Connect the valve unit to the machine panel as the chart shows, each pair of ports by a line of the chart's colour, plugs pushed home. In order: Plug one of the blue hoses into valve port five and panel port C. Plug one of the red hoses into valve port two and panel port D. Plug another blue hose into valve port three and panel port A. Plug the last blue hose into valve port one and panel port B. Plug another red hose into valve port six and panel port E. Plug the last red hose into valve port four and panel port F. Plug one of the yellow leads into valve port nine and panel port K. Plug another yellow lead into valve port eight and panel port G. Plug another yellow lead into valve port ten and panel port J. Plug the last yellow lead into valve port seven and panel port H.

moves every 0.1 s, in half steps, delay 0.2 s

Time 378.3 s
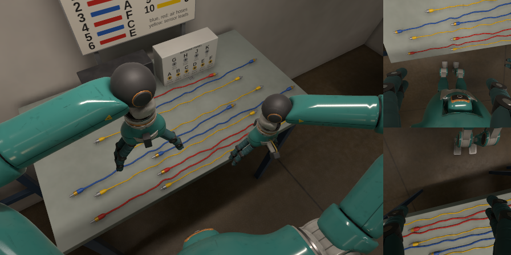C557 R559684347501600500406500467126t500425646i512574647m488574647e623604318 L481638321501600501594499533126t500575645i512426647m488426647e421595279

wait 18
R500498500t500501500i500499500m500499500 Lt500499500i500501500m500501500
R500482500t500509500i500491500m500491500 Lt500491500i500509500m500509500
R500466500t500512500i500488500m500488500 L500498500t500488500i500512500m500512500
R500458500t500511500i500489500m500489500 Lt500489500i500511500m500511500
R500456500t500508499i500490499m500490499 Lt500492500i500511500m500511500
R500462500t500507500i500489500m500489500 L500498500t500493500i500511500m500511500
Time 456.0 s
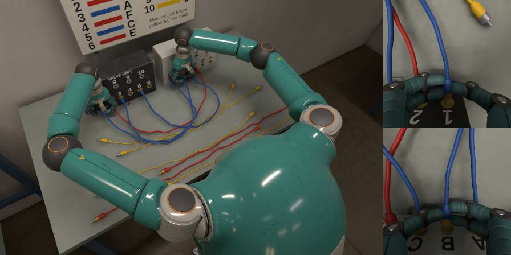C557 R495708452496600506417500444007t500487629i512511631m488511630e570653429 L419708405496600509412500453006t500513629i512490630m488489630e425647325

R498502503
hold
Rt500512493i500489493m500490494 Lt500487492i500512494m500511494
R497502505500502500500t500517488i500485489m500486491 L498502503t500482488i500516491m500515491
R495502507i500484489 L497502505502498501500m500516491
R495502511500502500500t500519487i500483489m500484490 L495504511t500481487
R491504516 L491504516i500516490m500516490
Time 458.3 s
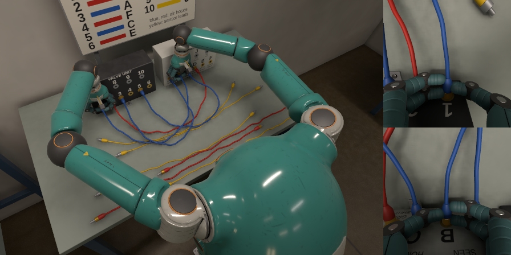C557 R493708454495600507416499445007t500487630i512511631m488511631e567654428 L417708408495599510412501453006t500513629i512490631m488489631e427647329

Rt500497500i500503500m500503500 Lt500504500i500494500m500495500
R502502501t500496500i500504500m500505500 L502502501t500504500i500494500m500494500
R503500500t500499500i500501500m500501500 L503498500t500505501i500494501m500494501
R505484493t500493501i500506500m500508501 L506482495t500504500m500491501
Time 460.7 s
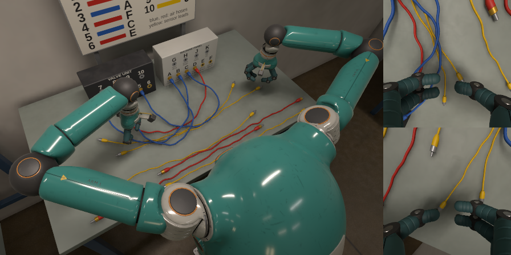C557 R580695440502600508406499535021t500480630i512519631m488518631e648635414 L456694370491600502488501401020t500519629i512482631m488481630e421634306

R606514506500532500500 L547508467498466499500e502494511
R604518505500534500500e537470426 L547512467500464497500e504496512
R599516506500534500500 L546514469501464498500
R587516505500532500500 L546516469500466500500
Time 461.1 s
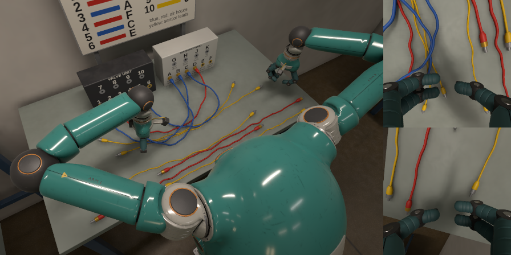C557 R603697441503600507419499558021t500480630i512519631m488518631e661626397 L467695362491600500515501401020t500519629i512482631m488481630e421633307

R573514505501532498500 L542516471500466500500
R558512504501534498500 L537518475501464498500
R542508503500532500500 L529514479501468498500
R522504501500518500500 L516508487498480499500
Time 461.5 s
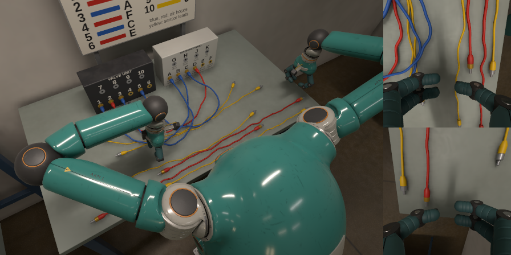C557 R622701442505600506436499577021t500480630i512519631m488518631e666621385 L476699356492600499540502409020t500519629i512482631m488481630e422633311

hold
hold
R500500500500500500500
R500500500 B499500500
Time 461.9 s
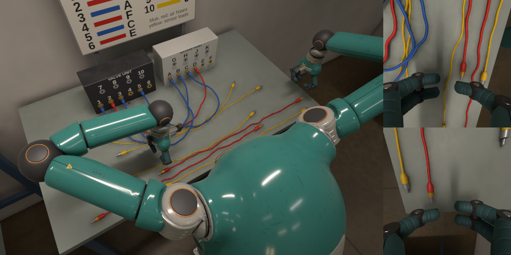C557 R626702443506600506445498584021t500480630i512519631m488518631e666619383 L479700354492600497552502414020t500519629i512482631m488481630e423633313

B491502500
B480504500
B474505500
B479504500
hold
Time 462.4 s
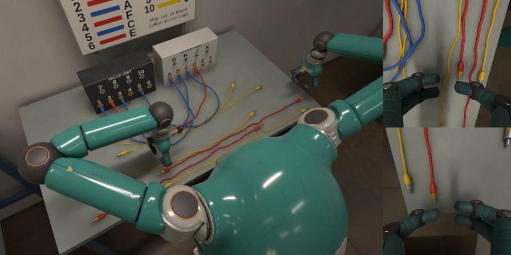C557 R627702440506600505445499584021t500480630i512519631m488518631e667620379 L480701351493600497551501414020t500519629i512482631m488481630e424633309

hold
hold
hold
hold
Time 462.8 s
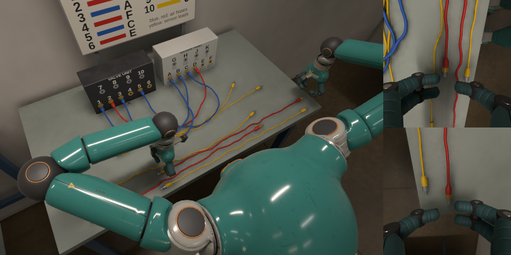C557 R629702433505600506445498584021t500480630i512519631m488518631e670619373 L483700344492600498551502414020t500519629i512482631m488481630e426633304

hold
hold
R494522498 L504522505
R490544493500502500500 L509544504498500499500
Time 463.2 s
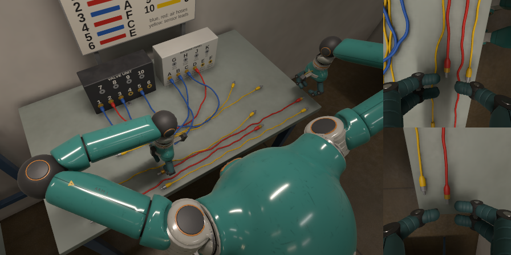C557 R629701434505600506445498584021t500480630i512519631m488518631e669619374 L483700345492600497551502414020t500519629i512482631m488481630e426633304

R490554493 L511552505
R491550496 L508548506498498499500
R494542498 L505540503
R497534498 L503532502
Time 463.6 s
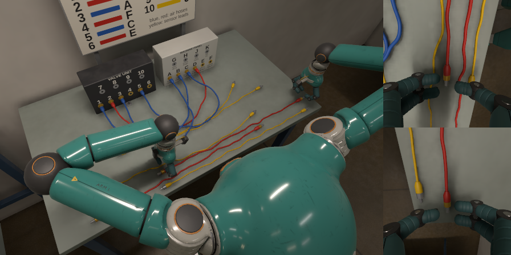C557 R627709433505600505446498584021t500480630i512519631m488518631e669621377 L484708346493600496551501414020t500519629i512482631m488481630e426638308

R498526499500502500500 L502526501
R500520500 L500520500
R500512500 L500512500
hold
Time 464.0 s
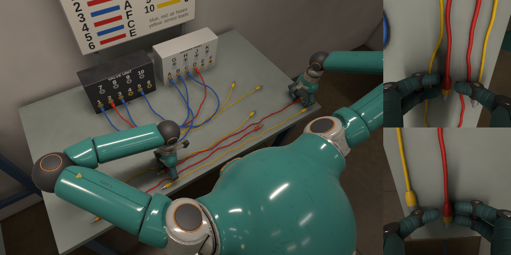C557 R626718432505600505447499585021t500480630i512519631m488518631e667623381 L485716346493600496552500415020t500519629i512482631m488481630e426644311

L500500500
hold
hold
Rt500505500i500494500m500495500 Lt500495500i500505500m500505500
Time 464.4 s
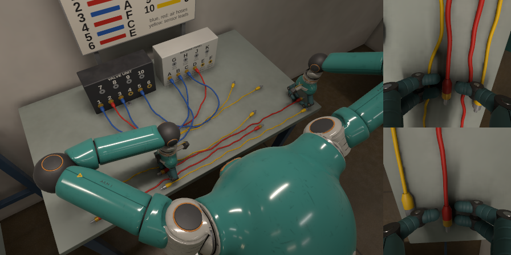C557 R626719432506600505447499585021t500480630i512519631m488518631e667623381 L485717346493600496552500415020t500519629i512482631m488481630e426644311

L499500502
Rm500495500 Li500505500m500505500
Rt500503500i500494500m500495500 Lt500497500i500505500m500505500
Rt500503500i500494500m500495500 Lt500497500i500505500m500505500
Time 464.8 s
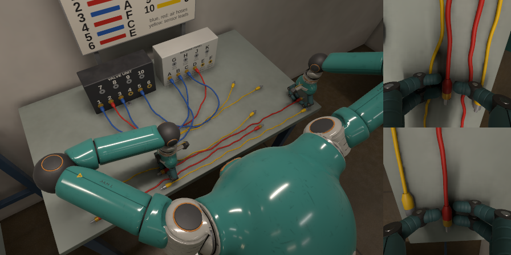C557 R626719432506600505447499585015t500484630i512515631m488515631e667623381 L485717347493600496552500415014t500516629i512485631m488484631e426644311

Rt500498500m500500499 Lt500502500i500505500m500501500
Rt500501498i500498498m500498498 Li500503500m500499500
Rt500506495i500496496m500495497 Lt500497498i500503498m500504498
Rt500511493i500494495m500492496 Lt500495498i500503498
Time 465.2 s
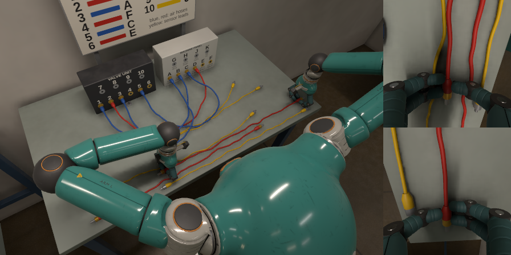C557 R626719432505600505447499585010t500485631i512510632m488512631e667623381 L485717347493600496552500415009t500515630i512489631m488488631e426644311

R500498500t500508496i500495497m500494498 L500498500t500494498i500503498
R498486503i500494497m500494497 L498484503t500496499i500502499
R493468507t500507496 L496468509
R488452511t500508496i500493497m500493497 L491452516
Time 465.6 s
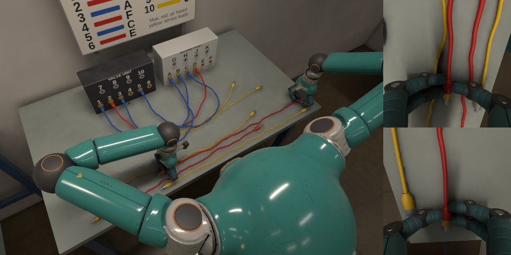C557 R627719432506600505447499585007t500486628i512510630m488511630e667623381 L485717347493600496552500415007t500514629i512491631m488489630e426644311

R480440515500498500500 L489440522t500496498
R467436519500490500500 L487438530500508500500i500503498m500504498e507460497
R455438519500482500500t500509496i500492496m500492497 L485442536500518500500
R449446518500474500500t500509495m500492496 L486452537500526500500t500495497i500504498m500505498
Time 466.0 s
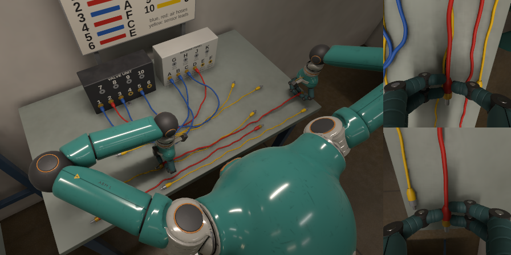C557 R624709435506600505446498584007t500486629i512510631m488511630e668622380 L483707350493600496552500415007t500514630i512491631m488489630e427639309

R445456515498468499500t500510495 L486462534500532500500
R442466513498466499500i500491496 L487468532500536500500t500494497i500505498m500505498
R439470514500464500500i500491495m500491495 L487472535500536500500
R438474512499464502500t500510494 L487476540500536500500t500493496i500506497m500506497
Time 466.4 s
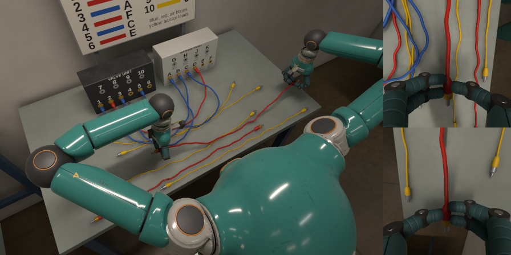C557 R613697439505600506431499573007t500486629i512510631m488510631e665625386 L480696357493600497535500406006t500514629i512491631m488489630e428633310

R436478511499464502500t500511494 L485478538500536500500
R436482511500464500500i500490495 L487480540500536500500t500491495i500507496m500507496
R433484512500464500500m500490495 L487484542500536500500
R433488512500466500500t500511493i500490494e457518548 L489488544500536500500
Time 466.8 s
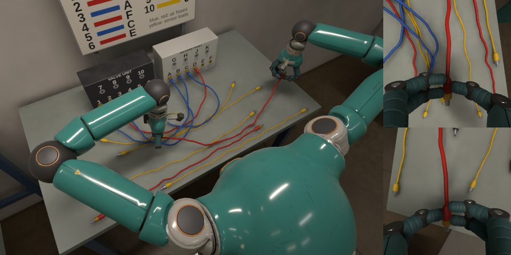C557 R599691441502600507414499551006t500486629i512509631m488510631e660630395 L477690366493600499508500400006t500514629i512491631m488489631e429633313

R431490511500464500500t500512493 L491488545500536500500
R433492509500464500500 L491490545503536500500
R431496508498464499500 L492494546501536498500
R431498508500464500500 L494496547500536500500
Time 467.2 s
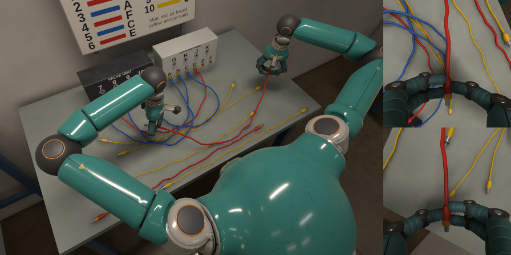C557 R584687444501600507403499526006t500487629i512509631m488510631e651634406 L475687375493600501481499402006t500513629i512491631m488489631e431633317

R431500508500464500500 L496500548500536500500
R431504508500464500500 L497502547500536500500e514502525
R434506507500464500500 L496502544502536501500
R432506506500464500500 L497502547502536501500
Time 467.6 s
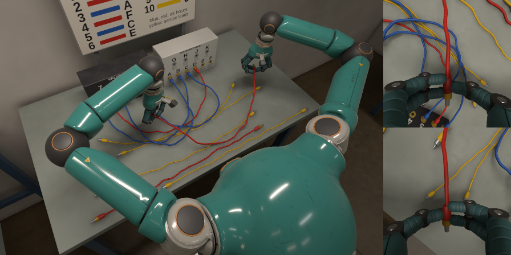C557 R569687445500600507400500498006t500487629i512509631m488510631e639639415 L473686386494600503454500411006t500513629i512491631m488489631e434635323

R432506506500466500500 L498504548501536498500
R432508506499466502500 L499506546501536498500
R432508506500464500500e440506516 L499506546500536500500
R432506506500464500500 L499506546500536500500
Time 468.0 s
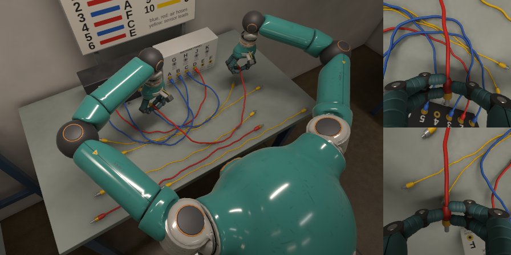C557 R553688447498600506404500471006t500487629i512509631m488510631e625643421 L472687396495600504432500427006t500513629i512491631m488489631e438636329

R431504508502466501500 L499506546502534501500
R437506507502478501500 L500508549502524501500
R446506504500490500500 L500508549500512500500
R469504503 L501504530
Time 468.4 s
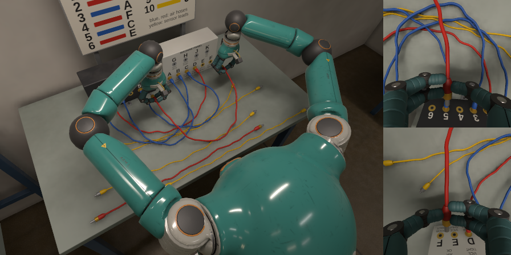C557 R538690448497600505416500446006t500487629i512509631m488510631e611645424 L472688406496600505415500448006t500513629i512491631m488489631e443638336

L500500510
Lt500490494i500508495m500509496
hold
R500500500
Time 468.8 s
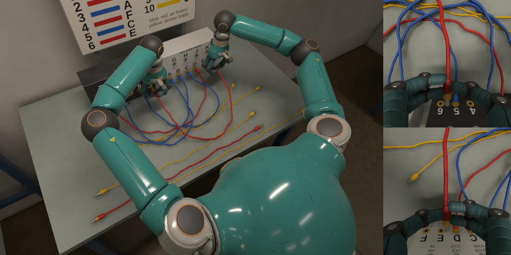C557 R531690449497600505418500443006t500487629i512509631m488510631e604646425 L472689413497600505412500453006t500513629i512491631m488489631e447639341

B504495500
B510489501
L502502504500500500500 B513485502
B510487501
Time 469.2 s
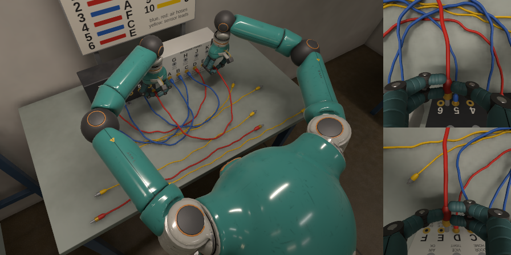C557 R531690449497600506418500443006t500487629i512509631m488510631e604646426 L472689413497600506412500453006t500513630i512491631m488489631e448639342

hold
hold
hold
hold
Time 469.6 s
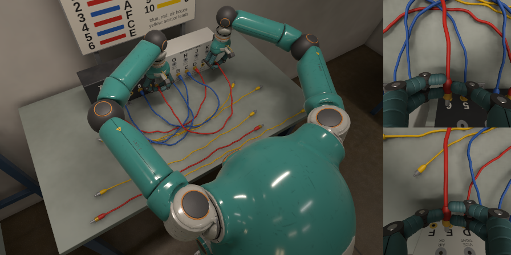C557 R533691457496600505418500443006t500487629i512509631m488510631e606646432 L475690421497600505412500452006t500513630i512491631m488489631e449639347

hold
hold
hold
hold
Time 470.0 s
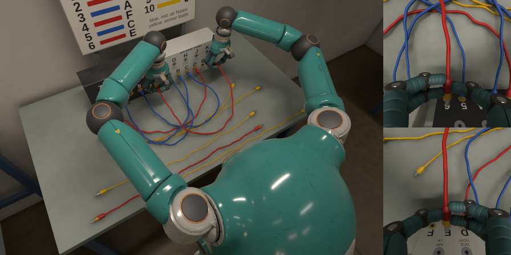C557 R533691455496600505418500443006t500487629i512509631m488510631e606646432 L474690420497600506412500452006t500513630i512491631m488489631e449639347

hold
R502524497 L502524497
R505550493 L505550493
R497568508 L497570505
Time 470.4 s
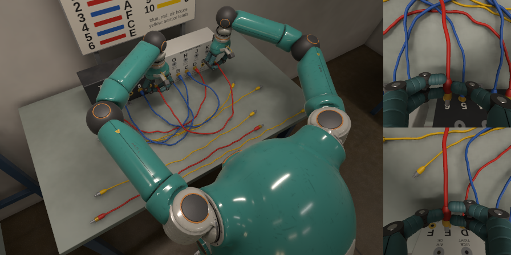C557 R532690455496600505418500443006t500487629i512509631m488510631e606646432 L474689419497600506412500452006t500513630i512491631m488489631e449639347

R485572524 L485572524
R477558535 L478558538
R473536542 L473534545
R475516539 L477514540t500488493i500510494m500510494
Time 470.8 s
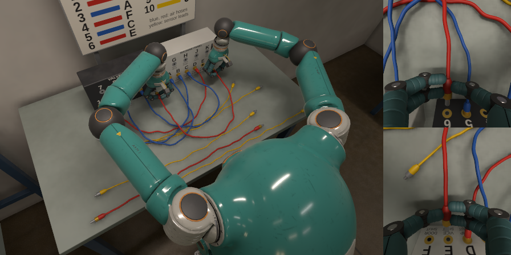C557 R532704457497600505418500443006t500487629i512509631m488510631e605652432 L473703421497600506412500452006t500513630i512491631m488489631e449647348

R481506531 L481508531
R490502517 L490502517
R497500505 Lm500511494
L500498500
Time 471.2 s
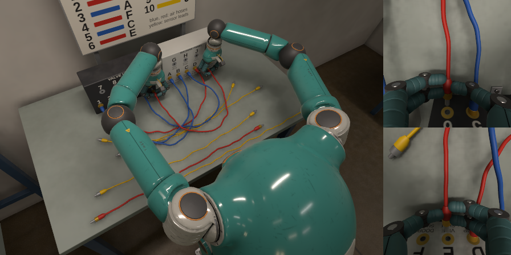C557 R526709465497600505418500442006t500487629i512509631m488510631e597655432 L468708429497600505412500452006t500513630i512491631m488489631e455650353

hold
R500500500502500501500
R495500504503500502500 L495498507498498499500
R493500507505500503500 L493496510
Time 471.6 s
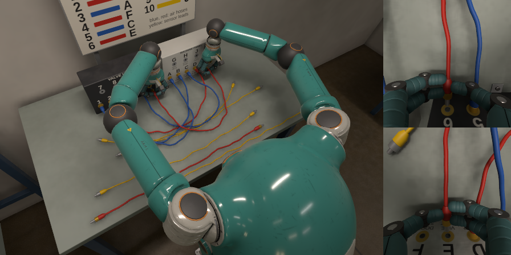C557 R526709466497600505418500442006t500487629i512509631m488510631e596655432 L468708430497600506412500452006t500513630i512491631m488489631e456650354

R493500507 L496498509498498499500
R495500507 L497500508
R495500507 L497498508
R495500507 L495498507
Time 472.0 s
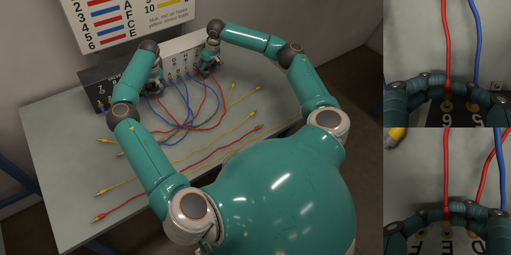C557 R525709467495600508418500442006t500487629i512509631m488510631e596655432 L467707432498600504413500451006t500513630i512491631m488489631e458650355

R495500507 L495500507
R494500505 L494500508
hold
R498502503
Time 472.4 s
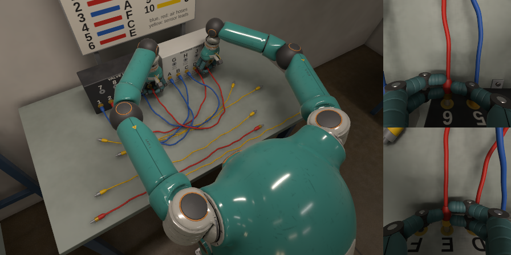C557 R524709468495600508418500442006t500487629i512509631m488510631e595655431 L466707433498600504413500451006t500513630i512491631m488489631e460650356

hold
hold
R498500503t500514491i500488493m500488493 L497500505t500486491i500512493m500513493
R497500505500502500500t500519487i500484490m500484490 L495500507498498499500t500481487i500516490m500517490
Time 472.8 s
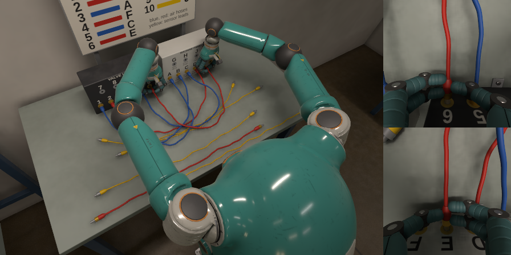C557 R523709469494600508418500442006t500487629i512509631m488510631e594655431 L466707433498600504413500451006t500513630i512491631m488489631e460650357

R493502510t500519486i500483489m500483489 L493500510t500480486i500517489m500517489
R490502515t500520486 L490500515
R489504519503498502500 L490502517503498502500t500480485m500518489
R490504517503496502500 L490502517507496505500
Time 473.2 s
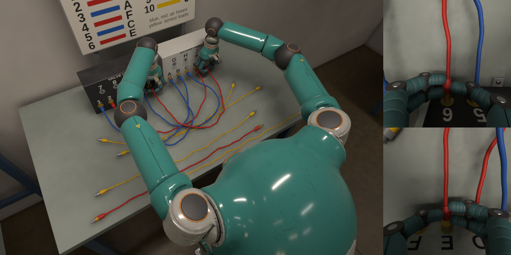C557 R523709469494600508418500443006t500487629i512509631m488510631e593655431 L465707434498600503413500450005t500513630i512491631m488489631e462650358

R490502517501498498500 L488500516503496502500
R488500516495500497500 L488498516498498499500
R487498515497506498500 L487498515501504498500
R487500515500510500500 L488498514504510501500
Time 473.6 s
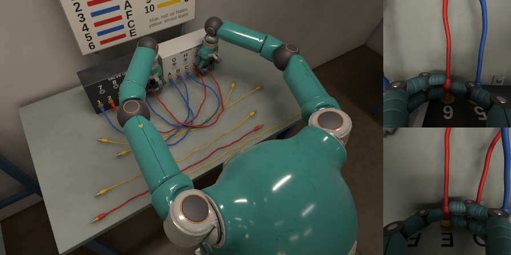C557 R523709471495600508419500441006t500487630i512509631m488510631e592655431 L465707435497600504414500449005t500513630i512491631m488490631e464651359

R490504510504508501500 L491502509505508503500
R491504509508502503500 L490504510507502505500
R492504511503498502500 L492502511503498502500
R492504511498496499500 L492502511501496498500
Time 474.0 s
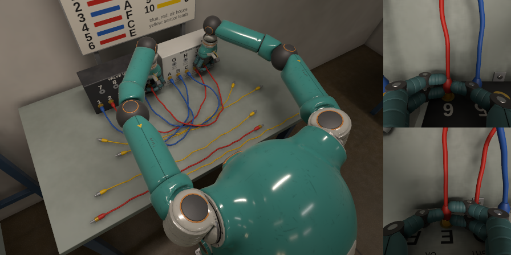C557 R522709471495600508416500445006t500487630i512509631m488510631e590655431 L464707436496600506412500452005t500513630i512491631m488490632e464651359

R492502511 L492500511501496498500
hold
hold
R497502505t500518487i500484490m500484490 L497502505t500481486i500516489m500516489
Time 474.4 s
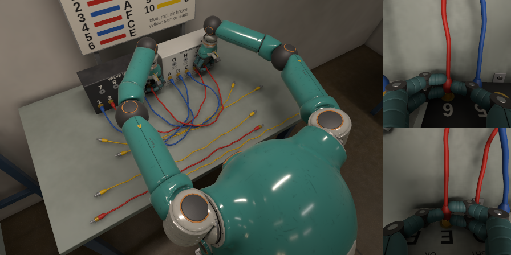C557 R522709471494600508418500443006t500487630i512509631m488510631e590655431 L464707436496600506413500451005t500513630i512491631m488490632e463651358

R500504500t500510493i500493494m500493494e510492503 L498502499t500490492i500507494m500508494e489490495
R501504498t500500498i500503498m500502498 Lt500500498i500497498m500498498
Rt500496500i500506499m500506499 L498500499t500504500i500493499m500494499
R498502499i500507500m500506500 Lt500505500i500493500m500494499
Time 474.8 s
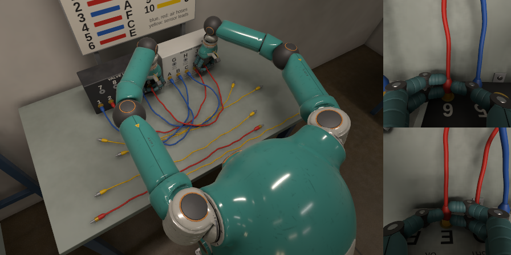C557 R522709471494599508417500444006t500487629i512510631m488511631e591655431 L464707436496600507413500451006t500513630i512491631m488489632e462650358

R500496497t500495501i500506500m500506501 L501496498
R503482492t500496500i500505500m500508501 L503482492t500507501i500496500m500496500
R508466486i500502500m500508501 L509466484
R518456471t500499500m500504501 L520454465500498500500t500502500i500498500
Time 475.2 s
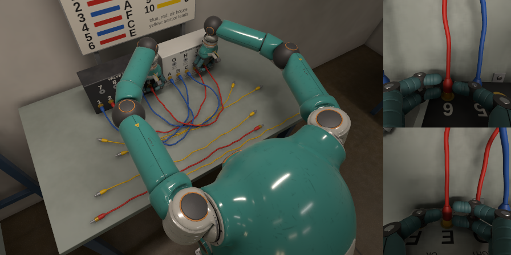C557 R522708471494600508418500443017t500482630i512517630m488515630e592654431 L464707436496600507413500450016t500517629i512484631m488484630e461649357

R527456458500504500500m500499500 L532454444498492499500
R531466453500518500500 L533462425498480499500
R530478455498528499500 L526474411500470500500t500499500
R530486455498532499500 L506484401498466499500e439480435
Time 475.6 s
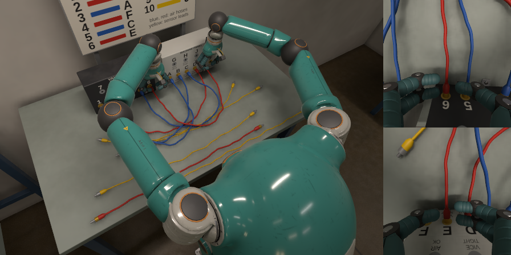C557 R526699464494599509416500446022t500481629i512518630m488520631e598651432 L470697426496600507416500446021t500520630i512482630m488482630e454644352

R530490455498534499500 L483490400498466499500
R530492455498534499500 L466496403498466499500
R530494455500534500500e534488497 L458500404498464499500
R532496454500534500500 L452500405500464497500
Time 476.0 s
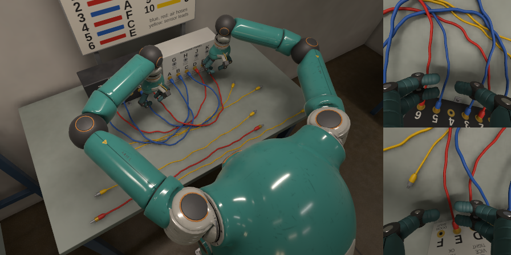C557 R533696454497600509405500468021t500481629i512518630m488518630e607649432 L469694405494600506431500427021t500520630i512482630m488482631e441640337

R532494454497532500500 L453500408500466497500
R532496454497532500500 L451500409498466499500
R531498456498534499500 L451498409497464500500
R530500455498534499500 L451500409498466499500e480482400
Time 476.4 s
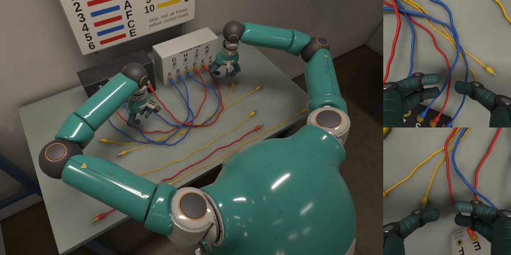C557 R540695443498600510400499493021t500481629i512518630m488518630e615647431 L459694384493600505453502412021t500520630i512482630m488482631e430639318

R531500456500532500500 L451500409498466499500
R532500454500532500500 L450500408498466499500
R532500454497534500500 L453502408498466499500
R531502456497534500500 L451504409500466500500
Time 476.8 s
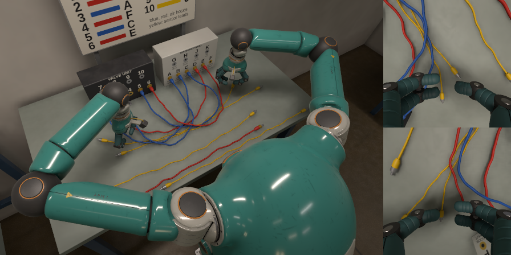C557 R548695433501600510402499519021t500481629i512518630m488518630e621646430 L448693364493600503478501402021t500520630i512482630m488482631e425636296

R532504454500534500500 L451506409500466500500
R532508454500532500500 L451510409497466500500
R531510456500532500500 L451514409499466502500
R530512458498534499500e520490492 L453516410500466500500
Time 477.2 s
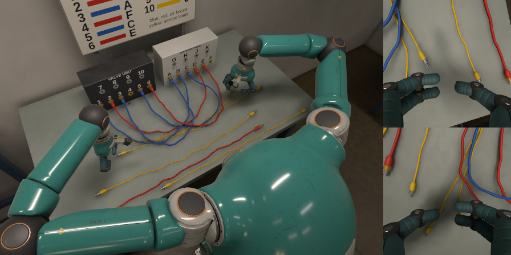C557 R555696423502600509410498543021t500481629i512518630m488518630e627645428 L437695343492600501505502400021t500520630i512482630m488482631e427633272

R530512458498534499500 L454518413500466500500
R530516458500534500500 L460516425500466500500
R529520459499532502500 L468514438500466500500
R524518466499532502500 L475512453500466500500e522496469
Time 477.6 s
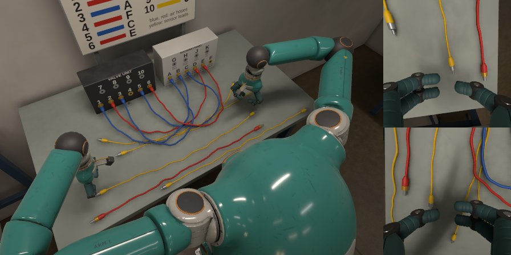C557 R562698413504600508424498565021t500481629i512518630m488518630e632643426 L427698324492600499531502405021t500520630i512482630m488482630e436628253

R518514474500530500500 L481508467499468502500
R510508485500520500500 L488504482499480502500
hold
R500500500
